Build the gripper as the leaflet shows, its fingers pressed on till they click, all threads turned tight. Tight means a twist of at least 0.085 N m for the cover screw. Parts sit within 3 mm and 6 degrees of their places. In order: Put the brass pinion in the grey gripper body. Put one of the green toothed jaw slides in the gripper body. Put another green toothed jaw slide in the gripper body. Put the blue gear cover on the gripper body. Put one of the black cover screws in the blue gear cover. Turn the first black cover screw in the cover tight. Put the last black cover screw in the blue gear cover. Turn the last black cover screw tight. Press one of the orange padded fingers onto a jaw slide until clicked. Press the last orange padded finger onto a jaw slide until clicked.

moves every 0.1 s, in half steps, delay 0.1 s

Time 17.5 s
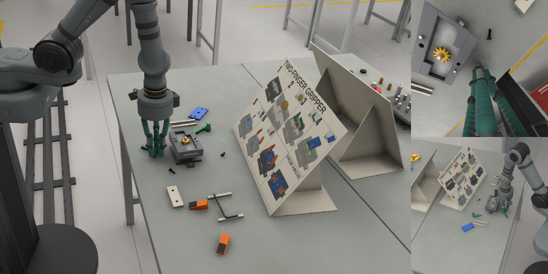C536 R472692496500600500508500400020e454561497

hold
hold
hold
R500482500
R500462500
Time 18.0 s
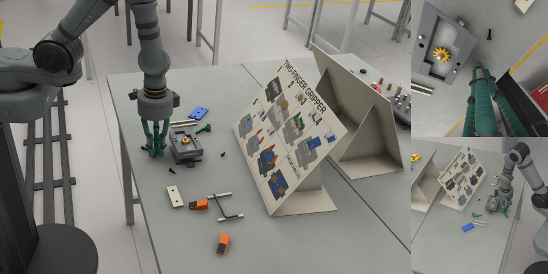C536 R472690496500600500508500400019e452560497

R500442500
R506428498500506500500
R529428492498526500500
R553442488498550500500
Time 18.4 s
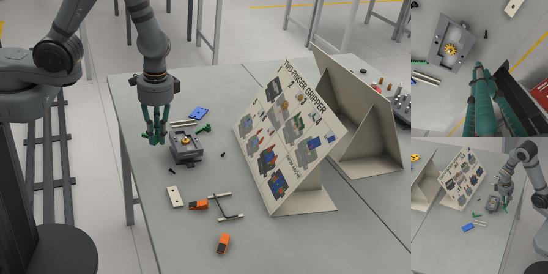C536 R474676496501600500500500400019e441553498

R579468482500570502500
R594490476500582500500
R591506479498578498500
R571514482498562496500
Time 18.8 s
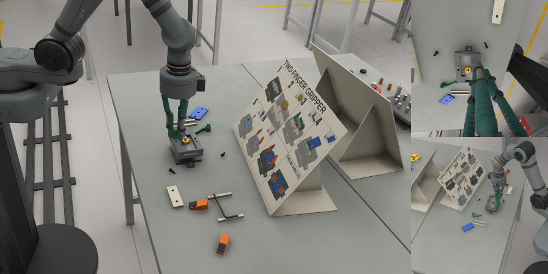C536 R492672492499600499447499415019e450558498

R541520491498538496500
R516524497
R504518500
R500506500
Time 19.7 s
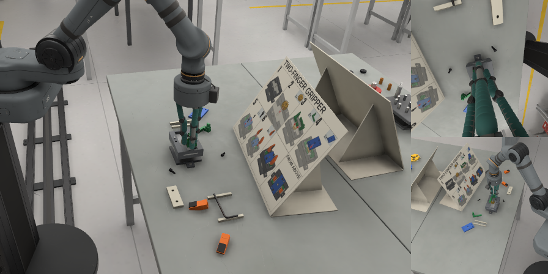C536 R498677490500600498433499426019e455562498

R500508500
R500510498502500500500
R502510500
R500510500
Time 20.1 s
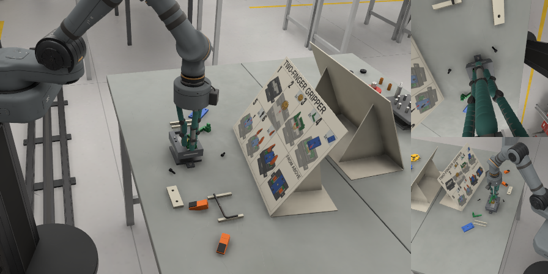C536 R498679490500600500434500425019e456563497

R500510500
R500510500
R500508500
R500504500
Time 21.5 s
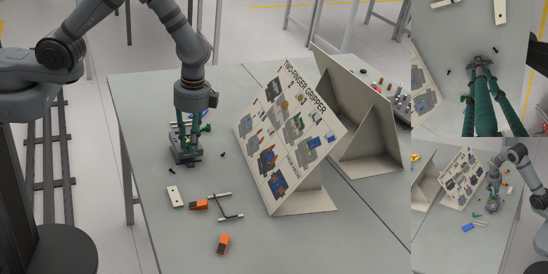C536 R498680490500600500434500425030e457564497

hold
hold
R500482500
R500464506500494500503
R508462525500468500500
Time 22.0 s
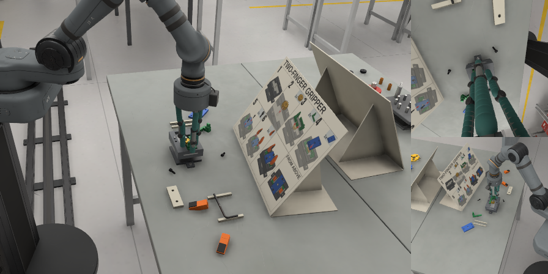C536 R498675491500600500437500422030e455562497

R516470551500440500500
R524484568500420500500
R526496576500410502500
R526500576500406502500
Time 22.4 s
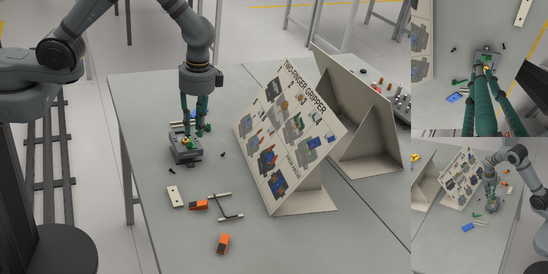C536 R503672506500600500493500400033e455562504

R526500576500406500500
R524504576500406500500
R524508578500404500500
R524518572500406500500
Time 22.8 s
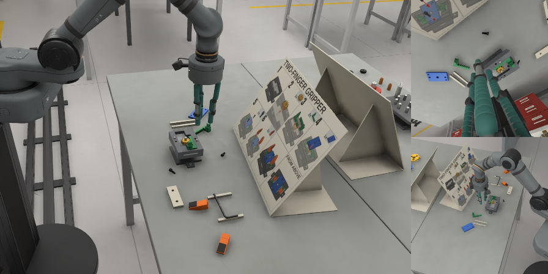C536 R508673520500600499553500415033e459566513

R524530568502408500500
R521536563502410498500
R519536557502418498500
R513532541500442498500
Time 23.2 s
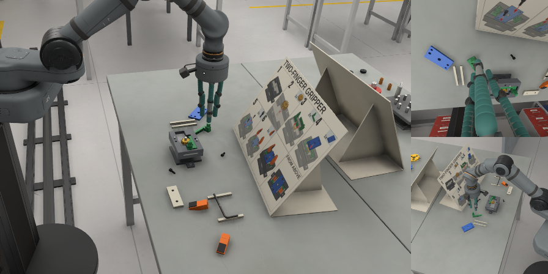C536 R512681535500600500596500471033e464573521

R508526523500468500500
R505514508502488500500
hold
R500500498500500498500
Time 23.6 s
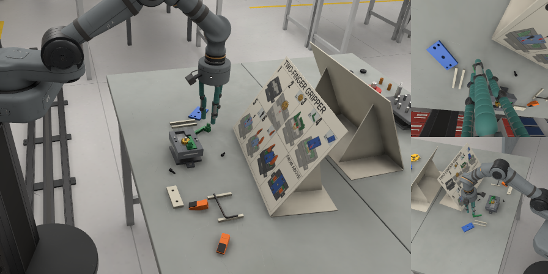C536 R513684537500600500598500480033e466576523

hold
R500500502
hold
hold
R500516500
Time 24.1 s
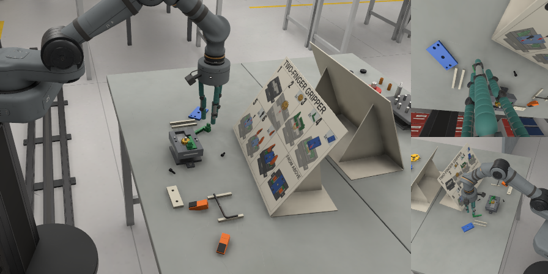C536 R513684537500600500598500480033e466576523

R500534500
R500538500
R500530500
R500516500
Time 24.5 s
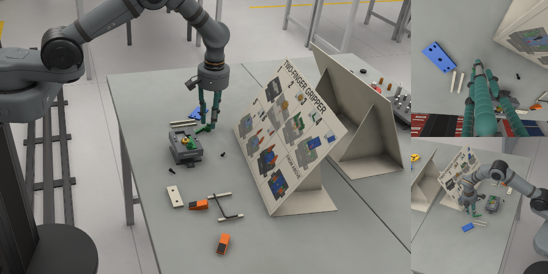C536 R513691537500600500598500480033e468580524

R500506500
hold
R500500500500500500482
hold
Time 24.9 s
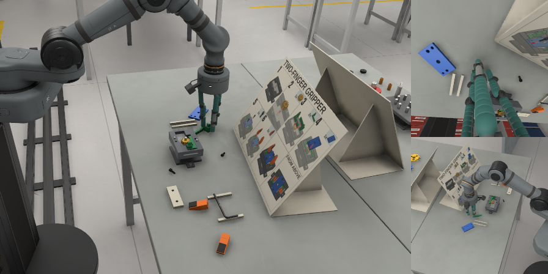C536 R513692537500600500598500480031e469580524

hold
hold
hold
hold
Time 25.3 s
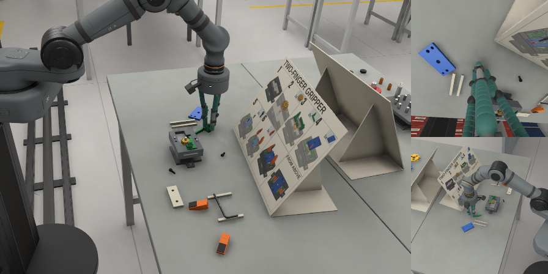C536 R513692537500600500598500480020e469580524

R500500500500500500491
hold
hold
hold
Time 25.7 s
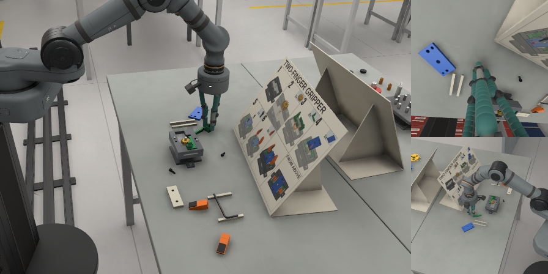C536 R513692537500600500598500480019e469580524

hold
R500482500
R498462498500498500500
R496438496500486500500
R491424493500470502500
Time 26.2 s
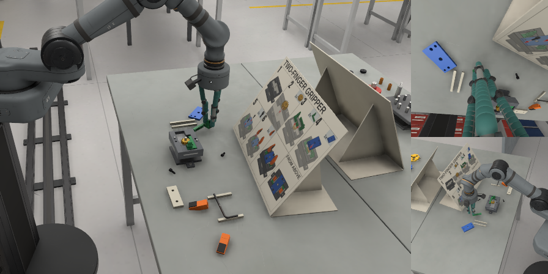C536 R513684537501600500599499485019e466576522

R480420478500448502500
R465428461500430502500
R447456442500426502500
R434484429500430502500
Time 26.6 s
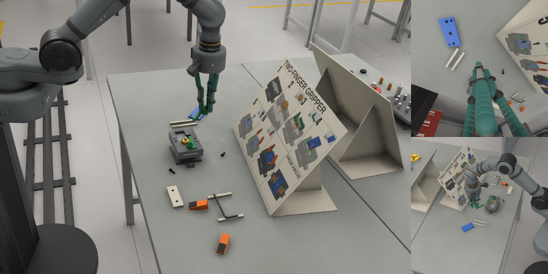C536 R504669527501600501593499536019e456565515

R434500425500432502500
R436504429498436502500
R450514446498450502500
R467526465500468502500
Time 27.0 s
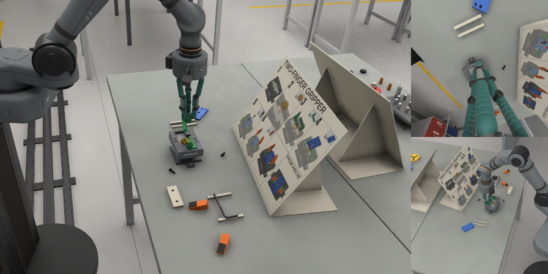C536 R493671515500600501572499569019e448558504

R484532481500482502500
R495530492
R498518498
hold
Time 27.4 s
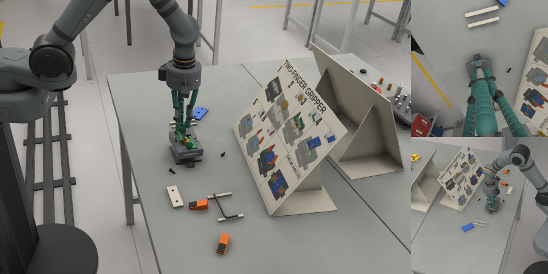C536 R490677512499600501566500575019e450560503

hold
hold
hold
R500504500500498498500
R500506498500496496500
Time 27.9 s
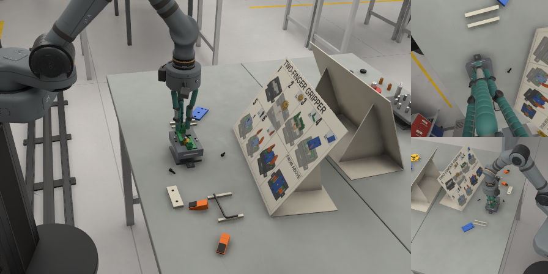C536 R490677512500600501566499575019e450560503

R498508498
R498508500
R500510500
R500510500
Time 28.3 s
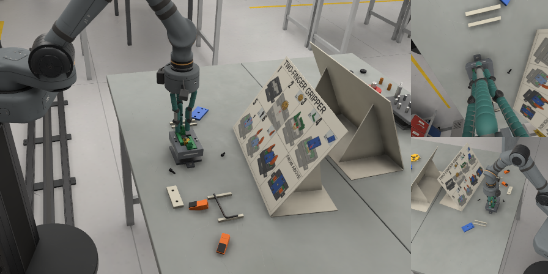C536 R490679512501600501565499576019e450561503

R500510500
R500508500
hold
R500500500
hold
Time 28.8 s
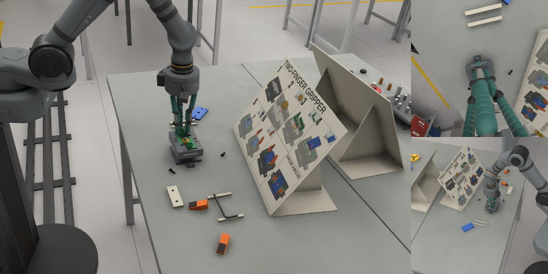C536 R490680512501600501565499576019e451561503

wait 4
R500500500500500500510
hold
hold
hold
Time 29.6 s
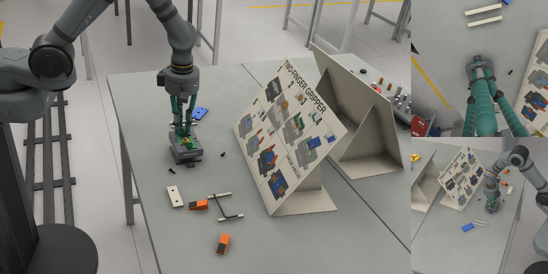C536 R490680512501600501565499576027e451561503

hold
hold
R500480500
R502460506500506500540
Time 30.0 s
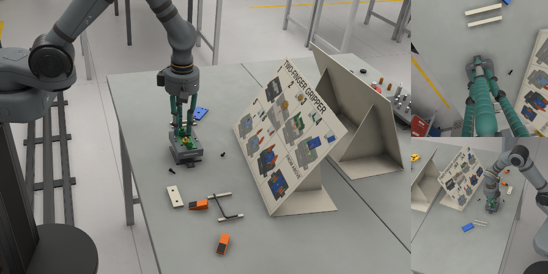C536 R490677512501600501566498575030e450560503

R508460529500538500540
R518474555502572502540
R524490572502592502540
R524498578500600502540
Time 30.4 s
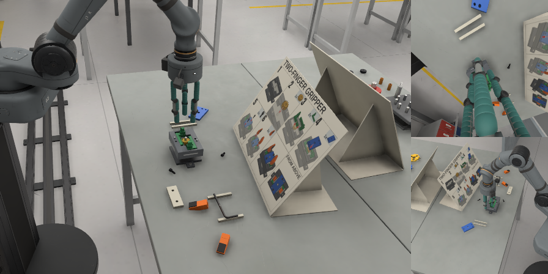C536 R494672524501600501595499530054e449559509

R522502576500602500540
R524506574502600498540
R524518574504602500537
R524526572504602500500
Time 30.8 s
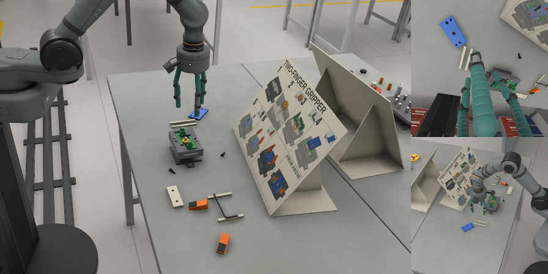C536 R499675540501600501590500456090e454563522

R524532570502602500500
R522534570502602498500
R522534569502598498500
R521532563502590498500
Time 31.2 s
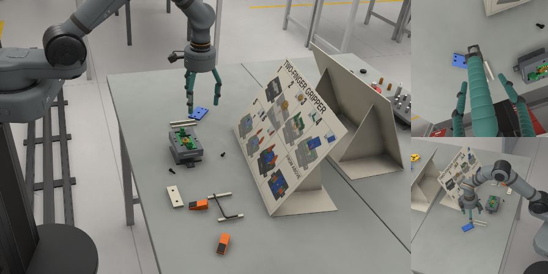C536 R504682555501600500536500407104e460571535

R516530545502566498500
R508526525502536498500
R503516508502516498500
hold
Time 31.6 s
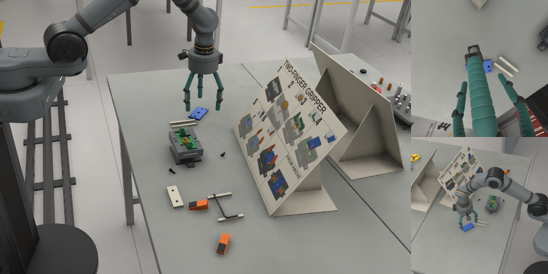C536 R505687560502600500511500401104e462576541

R500500500
hold
R500502500
R500518500500500502500
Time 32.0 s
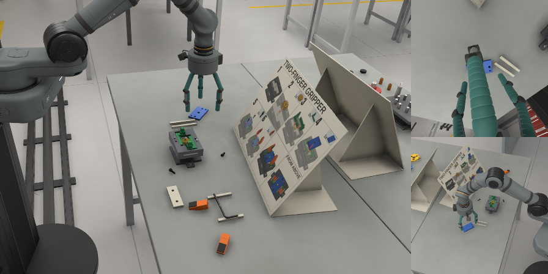C536 R505687560502600500511500401104e462575540

R500534502498500504500
R500538502
R500532502
R498518500
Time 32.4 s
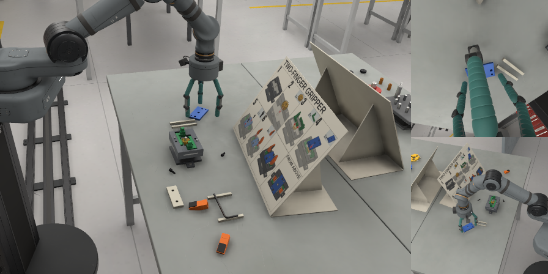C536 R505694561500600499511499401104e465581542

R500504500
hold
R500500500500502500481
R500500500
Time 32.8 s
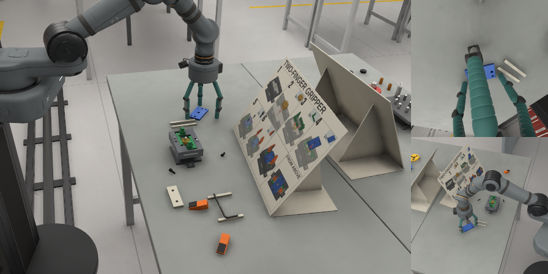C536 R505695561500600499510499401100e465581542

hold
hold
hold
hold
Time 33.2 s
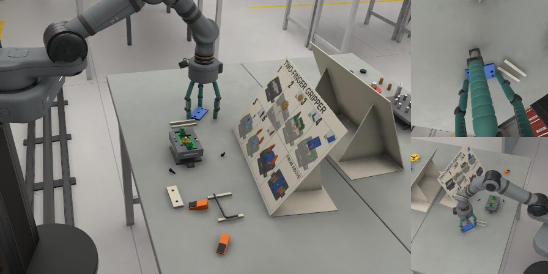C536 R505695561500600499510499401091e465581542

R500500500500500500491
hold
hold
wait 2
R500480500
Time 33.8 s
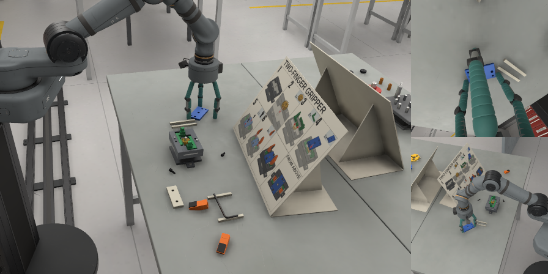C536 R505695561500600499510499401091e465581542

R500460494500502500500
R494444470500512500500
R489438443500522502500
R487440419500532502500
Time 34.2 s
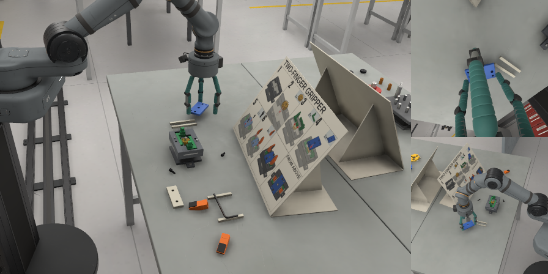C536 R504684555501600500502500400091e461573537

R484448405500538502500
R482458399500540502500
R482464397500540502500
R482478395498540502500
